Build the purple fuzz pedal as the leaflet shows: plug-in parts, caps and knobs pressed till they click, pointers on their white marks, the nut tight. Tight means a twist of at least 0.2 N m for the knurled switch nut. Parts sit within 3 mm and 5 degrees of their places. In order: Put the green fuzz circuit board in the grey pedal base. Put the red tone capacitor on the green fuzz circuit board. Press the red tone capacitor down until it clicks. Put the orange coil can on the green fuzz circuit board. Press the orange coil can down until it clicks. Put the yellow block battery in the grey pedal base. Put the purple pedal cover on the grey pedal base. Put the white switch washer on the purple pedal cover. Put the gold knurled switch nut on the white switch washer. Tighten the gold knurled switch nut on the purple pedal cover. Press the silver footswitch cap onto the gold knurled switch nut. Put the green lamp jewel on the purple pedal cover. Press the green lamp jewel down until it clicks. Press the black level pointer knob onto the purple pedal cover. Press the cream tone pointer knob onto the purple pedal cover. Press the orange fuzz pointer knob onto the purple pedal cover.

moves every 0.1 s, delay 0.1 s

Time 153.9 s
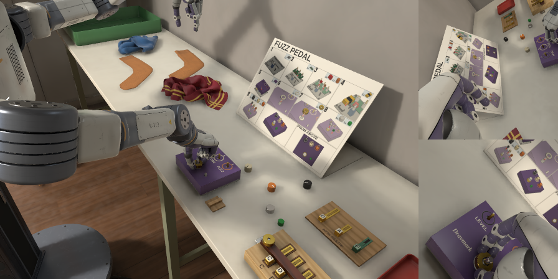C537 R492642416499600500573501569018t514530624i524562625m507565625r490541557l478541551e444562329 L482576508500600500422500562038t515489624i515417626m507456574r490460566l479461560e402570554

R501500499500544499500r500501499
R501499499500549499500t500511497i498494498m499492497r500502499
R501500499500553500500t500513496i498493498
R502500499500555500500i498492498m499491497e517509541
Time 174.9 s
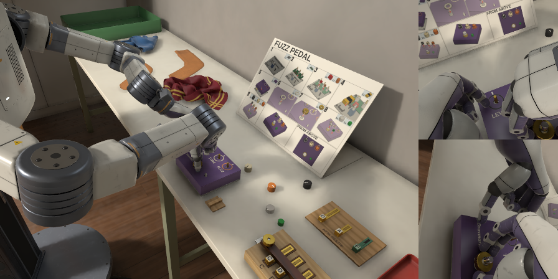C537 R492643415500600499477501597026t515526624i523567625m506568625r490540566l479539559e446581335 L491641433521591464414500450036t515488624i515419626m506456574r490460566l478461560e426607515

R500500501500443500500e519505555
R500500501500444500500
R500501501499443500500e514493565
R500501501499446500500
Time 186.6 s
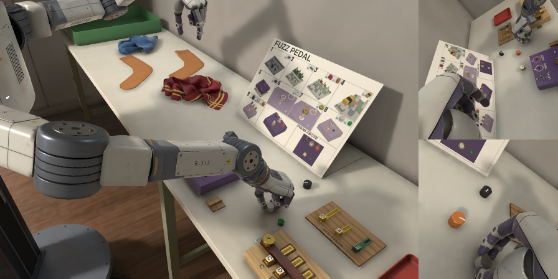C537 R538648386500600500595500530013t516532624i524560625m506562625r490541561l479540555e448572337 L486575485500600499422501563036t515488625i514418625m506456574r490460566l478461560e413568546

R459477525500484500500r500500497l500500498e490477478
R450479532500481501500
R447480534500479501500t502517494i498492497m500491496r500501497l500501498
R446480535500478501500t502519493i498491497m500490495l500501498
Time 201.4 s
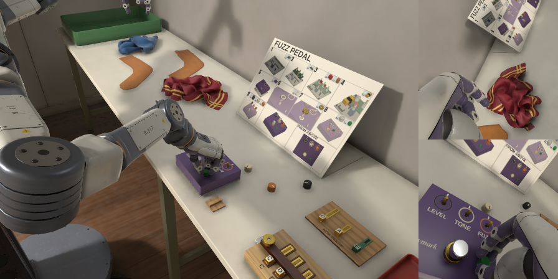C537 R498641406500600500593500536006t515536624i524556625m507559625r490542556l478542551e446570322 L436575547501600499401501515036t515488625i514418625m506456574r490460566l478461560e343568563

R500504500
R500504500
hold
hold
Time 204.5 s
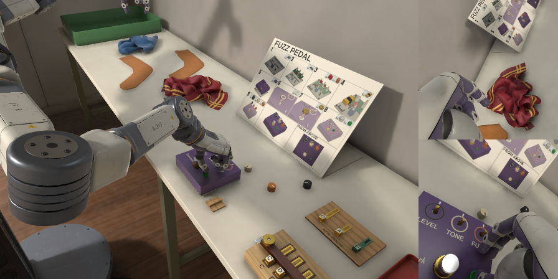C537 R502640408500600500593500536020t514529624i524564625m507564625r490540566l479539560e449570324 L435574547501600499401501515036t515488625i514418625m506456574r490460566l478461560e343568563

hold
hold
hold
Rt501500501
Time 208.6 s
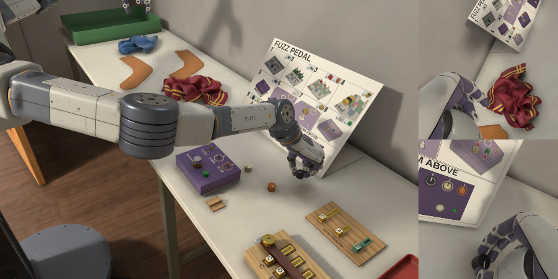C537 R560643410500600499598500520013t516531624i524561625m506559625r490540562l479539556e472574357 L436575547501600499401501515036t515488625i514418625m506456574r490460566l478461560e343568563

R470494514501453500500t501523492r500500497l500500498
R471494514501454500500i498488496r500500497l500501498
R471494514500454500500m499488494l500501498
R470494514500453501500
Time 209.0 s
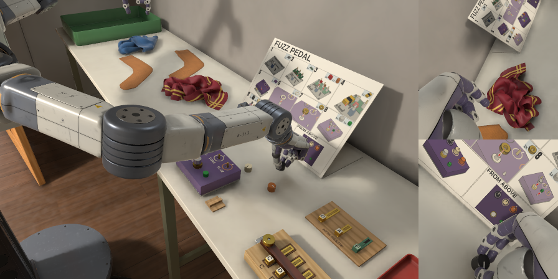C537 R548641415501600499566500575013t515531624i524560625m507558626r491540559l479540553e468575350 L436575547501600499401501515036t515488625i514418625m506456574r490460566l478461560e343568563

R469494514501452501500r499501498l500501498e504505507
R468494515501451501500
R468493516501449500500
R467493516500449501500r500502499l500501499
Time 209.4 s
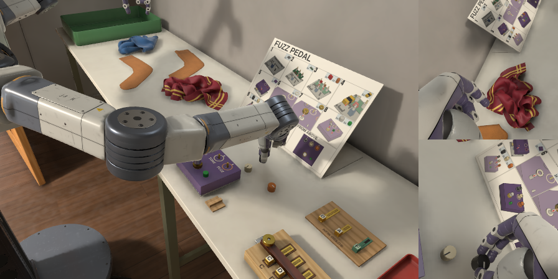C537 R536638421501600500505500600013t515531624i524560625m507558625r490541557l478541552e470577353 L436575547501600499401501515036t515488625i514418625m506456574r490460566l478461560e343568563

R467494516500449501500
R467494516500450501500e512500532
R467493516500450501500e511497533
R467493516499450501500e510496534
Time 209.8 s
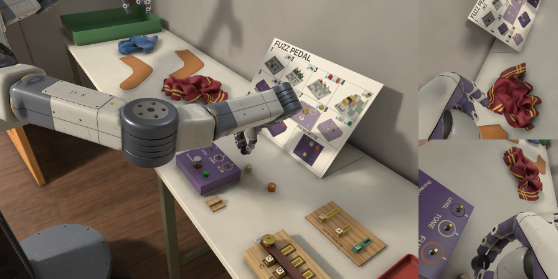C537 R523635427501600501439500580013t515531624i524560625m507558625r490542556l478542551e474578365 L436575547501600499401501515036t515488625i514418625m506456574r490460566l478461560e343568563

R467494515499450501500
R467494515499450501500
R469494515499451501500
R470496515499453500500e503496525
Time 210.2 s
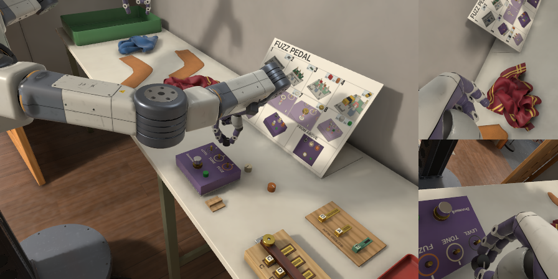C537 R511633432501600501405500531013t515531624i524560625m507558625r490542556l478542551e477577373 L436575547500600499401501515036t515488625i514418625m506456574r490460566l478461560e343568563

R474502512499461500500e503498521
R483510508499474501500e501501515
R491513504500486501500
hold
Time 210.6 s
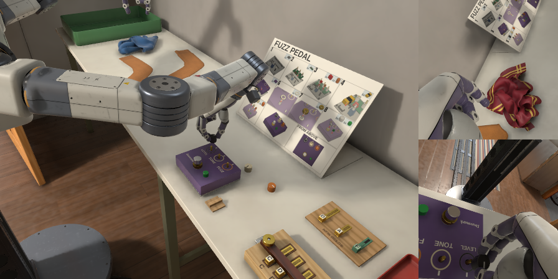C537 R502635437500600500402501482013t515531624i524560625m507558625r490542556l478542551e478577382 L436575547501600499401501515036t515488625i514418625m506456574r490460566l478461560e343568563

R499502500
hold
Rt503524491r500501500
hold
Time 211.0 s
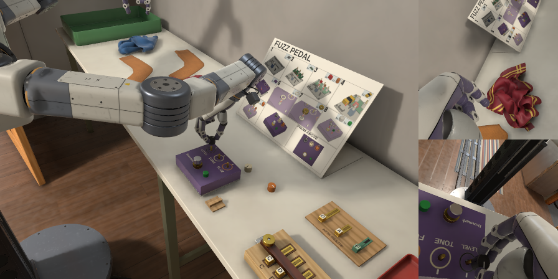C537 R502636437500600501402501481013t515531624i524560625m507558625r490543556l478542551e478577382 L436575547501600499401501515036t515488625i514418625m506456574r490460566l478461560e343568563

R500500498500500501500
R500500495501499502500
R500501494501499502500
R500501495501499502500
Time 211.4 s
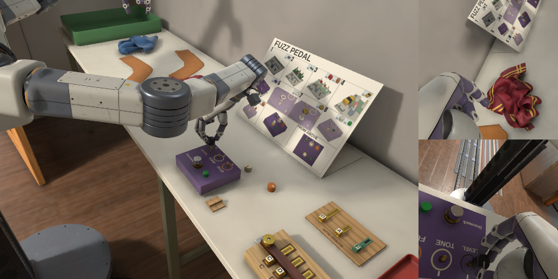C537 R502636435498600502402499481013t516531624i525560625m507558625r490543556l478542551e478578381 L436575547501600499401501515036t515488625i514418625m506456574r490460566l478461560e343568563

R500503497
R500504499
R500505500
R500505500
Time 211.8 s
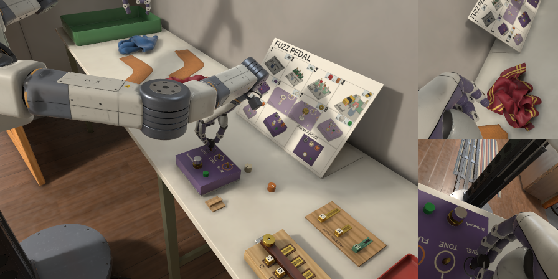C537 R502637435497600502402498480013t516531624i525560625m507558625r490543556l478542551e477578381 L436575547501600499401501515036t515488625i514418625m506456574r490460566l478461560e343568563

R500505500
R500505500
R500505500
R500504500
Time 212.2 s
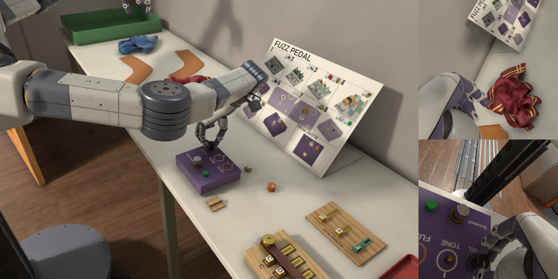C537 R502639435497600502402498480013t516531624i525560625m507558625r490543556l478542551e477579381 L436575547501600499401501515036t515488625i514418625m506456574r490460566l478461560e343568563

hold
hold
hold
R500502500501498500500
R500504500501495500500
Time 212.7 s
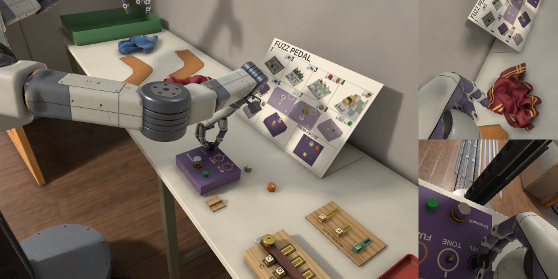C537 R502640435497600502402498479013t516531624i525560625m507558625r490543556l478542551e477580381 L436575547501600499401501515036t515488625i514418625m506456574r490460566l478461560e343568563

R500506500500495500500
R500506500
R500508500t501523492
R500510500
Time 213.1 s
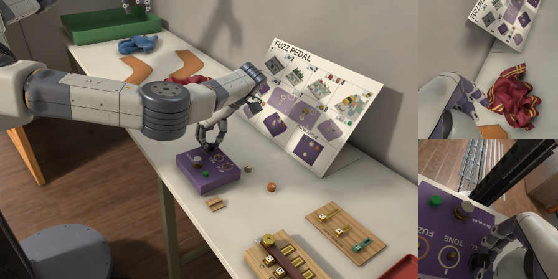C537 R502641435497600502403498475012t516531624i524560625m507558625r490543556l478542551e477580382 L436575547501600499401501515036t515488625i514418625m506456574r490460566l478461560e343568563

R500511500
R500513499
R500513499
hold
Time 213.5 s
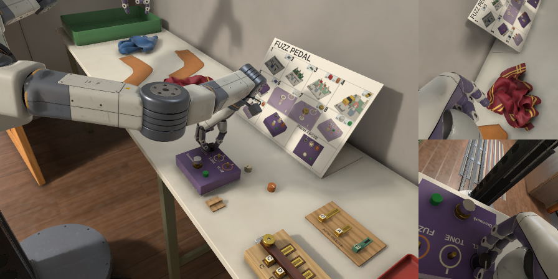C537 R502642435498600503403498475012t516531624i524559625m507557624r490543556l478542551e477581383 L436575547501600499401501515036t515488625i514418625m506456574r490460566l478461560e343568563

R501501500
hold
hold
hold
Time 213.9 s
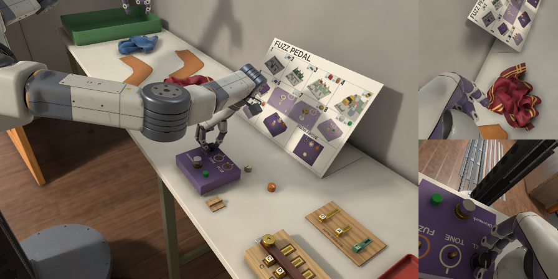C537 R502642435497600502403498475012t516532624i525560625m507557625r490543556l478542551e477581383 L436575547501600499401501515036t515488625i514418625m506456574r490460566l478461560e343568563

hold
hold
R500501499t501514496i498493498m499493497
R500498499t500502500i500499500m500499500
R502488499500502500500t500498500i500502500m500502500
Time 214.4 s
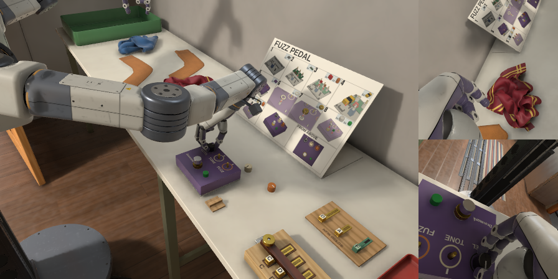C537 R502642435497600502403498475013t516530624i524560625m506557625r490543556l478542551e477581382 L436575547501600499401501515036t515488625i514418625m506456574r490460566l478461560e343568563

R505478498500507500500t500497500i500504500m501504500
R514478494500522499500t500493499i500507499m500510499r500499501l500499501
R523487490499536499500i500508500m500512500r500500503l500500503
R530497488499545500500i499506500m500508500r500498506l500499504e497497481
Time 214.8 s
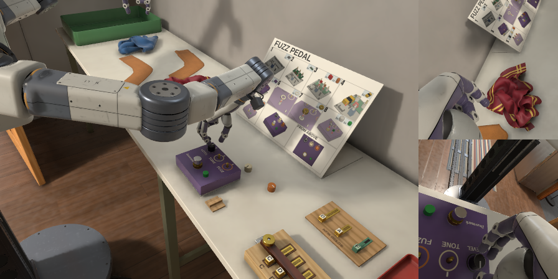C537 R507634433499600502400499502028t516524624i525567625m507568625r490543557l478542552e477579378 L436575547501600499401501515036t515488625i514418625m506456574r490460566l478461560e343568563

R532501487499549500500t499499500m500503500r500499503l501498506
R532502487499549500500r500497504
R532504487499549499500r500498504l500500502
R532510488500548499500l500500502
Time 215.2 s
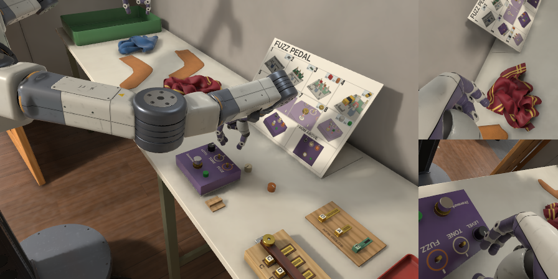C537 R518635428499600501418499558032t515523624i524570625m507571625r490540562l478540558e476579372 L436575547501600499401501515036t515488625i514418625m506456574r490460566l478461560e343568563

R530518488500546500500e492504474
R522528491500534500500r500501501
R513534495500520499500r500501501
R505532499500508499500l501499501
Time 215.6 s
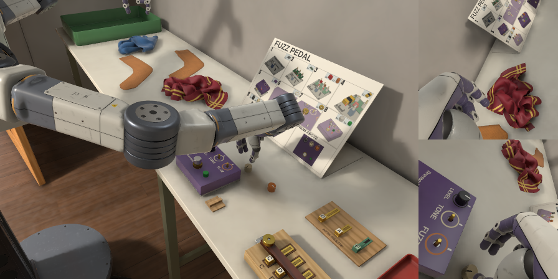C537 R529645424500600500463499593032t515523624i524570625m507571625r490540565l478540559e473582363 L436575547501600499401501515036t515488625i514418625m506456574r490460566l478461560e343568563

R502524500
R500512501
hold
hold
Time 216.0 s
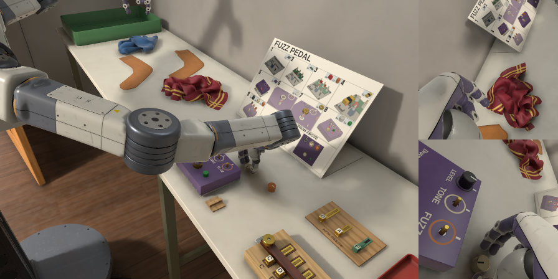C537 R530651424500600501465499594032t515523624i524570625m507571625r490540566l479539560e473585364 L436575547501600499401501515036t515488625i514418625m506456574r490460566l478461560e343568563

R499500499t500504500i500496500m500496500
R499500498499501500500
Ri500496500m500496500
R499500499500500500500t500503500i500496500m500496500
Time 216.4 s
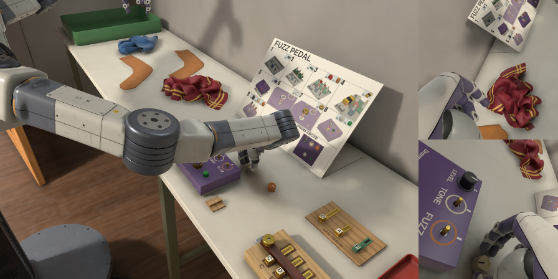C537 R529651423500600500466500594025t515527624i524566625m507567625r490540566l479539560e473585363 L436575547501600499401501515036t515488625i514418625m506456574r490460566l478461560e343568563

Rt500503500i500496500m500496500
Ri500496500m500496500
Rt500503500i500496500m500496500
Rt500503500i500496500m500495500
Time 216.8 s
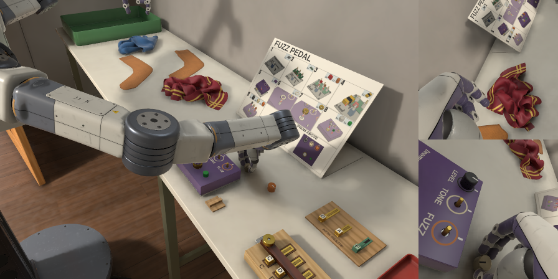C537 R529651423500600500465500594018t515529624i524561625m507563625r490540566l479539560e473585363 L436575547501600499401501515036t515488625i514418625m506456574r490460566l478461560e343568563

Rt500499500i500496500m500501500
Rt500501500i500499500m500499500
Rt501510498i499497499m499495498r500500499l500500499
R500499500500501500500t502519494i499493497m499491496r500500497l500500497
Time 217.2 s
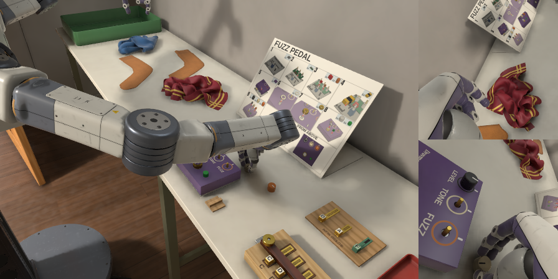C537 R529651423500600500465500594017t515528624i524559625m507562625r490540566l479539560e473585363 L436575547501600499401501515036t515488625i514418625m506456574r490460566l478461560e343568563

R499490501500504500500l501500497
R498481501500510500500t501517495i499492498m500491497r500500497
R495479500500522500500i498492497r500500497l501501497
R492484499500534500500m500490496e483483458
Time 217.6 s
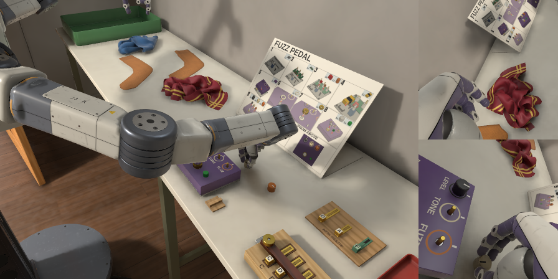C537 R528646424500600500479500598014t515531624i524559625m506561626r490540562l480539556e471582356 L436575547501600499401501515036t515488625i514418625m506456574r490460566l478461560e343568563

R490489500500540500500t501518494i498491496r500500497l500500498e481482458
R489491501500541500500t502521493i498491497m499489495r500500497l500500498e483484466
R490493501500539500500t502523492i498490497m499488495l500500498e485487473
R491493501501536500500r499501498l500501498
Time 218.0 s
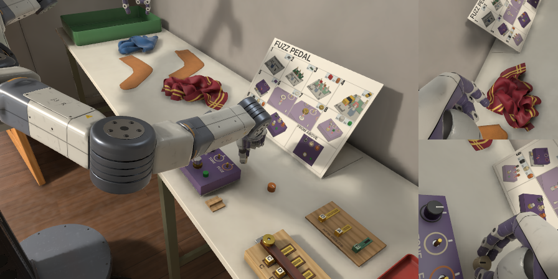C537 R524642423500600499534501594013t515531624i524559625m506561625r491540558l479540553e464575342 L436575547501600499401501515036t515488625i514418625m506456574r490460566l478461560e343568563

R491494501501535500500i498489496m499488494
R491494501501534500500l500501499
R491494501500535500500r500501499l500501499
R492494501500537500500
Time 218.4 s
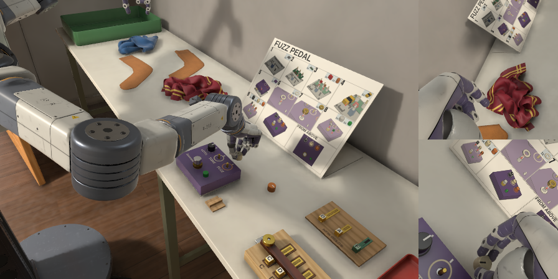C537 R520639424500600499574500568013t515531624i524558625m505560625r490541557l478541552e461573338 L436575547501600499401501515036t515488625i514418625m506456574r490460566l478461560e343568563

R492492502500541500500
R490492501500545500500t502523491r500501499
R489492501500548500500
R489492501500548500500
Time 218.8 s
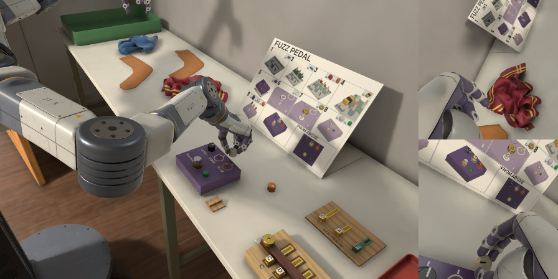C537 R516636424500600500599500514013t515532624i524558625m505560625r490542556l478541551e464574342 L436575547501600499401501515036t515488625i514418625m506456574r490460566l478461560e343568563

R489492501500548500500
R489492501499548500500
R489492501499549501500e519504542
R488493502499549502500e517502542
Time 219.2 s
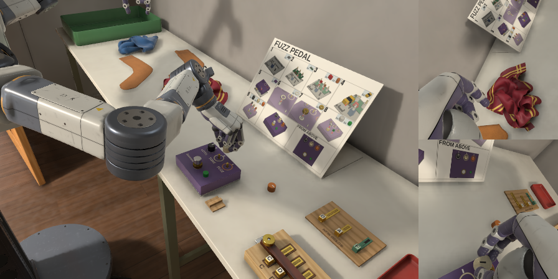C537 R512633424501600501586500450013t515532624i524558625m505560625r490542556l478541551e471577355 L436575547500600499401501515036t515488625i514418625m506456574r490460566l478461560e343568563

R488494502499548502500e515496541
R488496501499547501500e512490536
R489499501499546501500t501522492m500488495r500501500e510481533
R489503501499541501500e508477528
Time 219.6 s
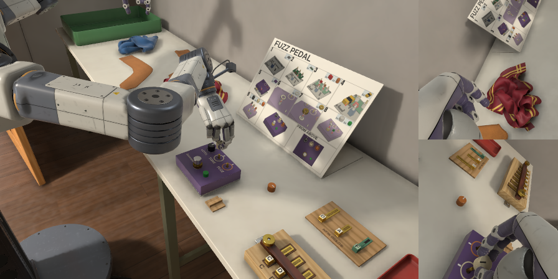C537 R507631425501600501538500407013t515532624i524558625m505560625r490542556l478541551e476573370 L436575547501600499401501515036t515488625i514418625m506456574r490460566l478461560e343568563

R492511500499530501500e505485521
R496515500500518501500e503493513
R498512500
R499505500500503501500
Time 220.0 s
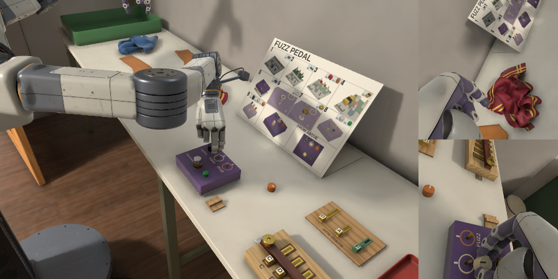C537 R505635425501600500509500400013t515532624i524558625m506561625r490543556l478541551e477569375 L436575547501600499401501515036t515488625i514418625m506456574r490460566l478461560e343568563

hold
hold
hold
R502500500
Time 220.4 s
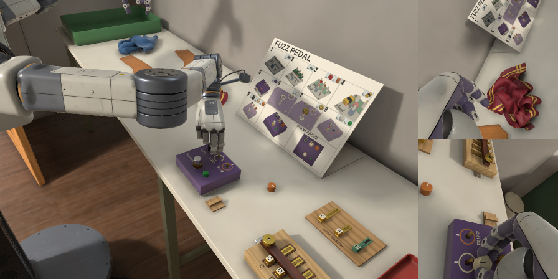C537 R505636425500600500508500400013t515532624i524558625m506561625r490543556l478541551e477569376 L436575547501600499401501515036t515488625i514418625m506456574r490460566l478461560e343568563

R503500499e501497502
R505501499499501501500e501494504
R505500500e501493506 Le499498501
R505501500499501500500e500493505
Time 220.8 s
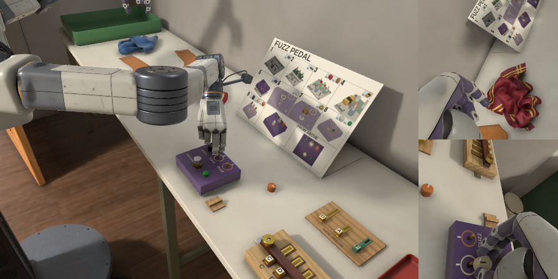C537 R506636425499600499507499400013t515532624i524558625m506561625r490543556l478541551e478567377 L436575547501600499401501515036t515488625i514418625m506456574r490460566l478461560e342568563

R505500500499501500500e500493504
R504501499e501495506
R502502500e500494503
R500505499
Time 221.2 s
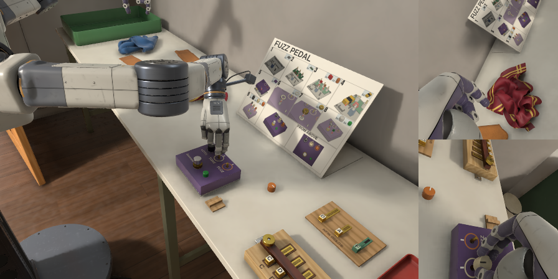C537 R508636425499600498506498400013t515532624i524558625m506561625r490543556l478541551e478565379 L436574547501600499401501515036t515488625i514418625m506456574r490460566l478461560e343568563

R500505500
R500504501
R500506500
R500505500
